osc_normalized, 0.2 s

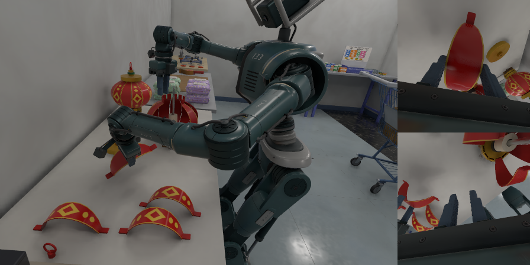R 447 -51 1070, 0 -1 -100, -56 -83 1, 22. L 535 182 906, 15 -54 -83, 62 -60 50, 61. Base. Camera 322 871 1319, -3 -91 -41, -100 0 8

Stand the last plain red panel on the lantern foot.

[-0.021, 0.192, 0.042, 0.009, -0.002, 0.320, 0.59, -0.123, -0.095, 0.047, -0.261, 0.209, 0.170, -0.04, 0.000, 0.000, 0.000]
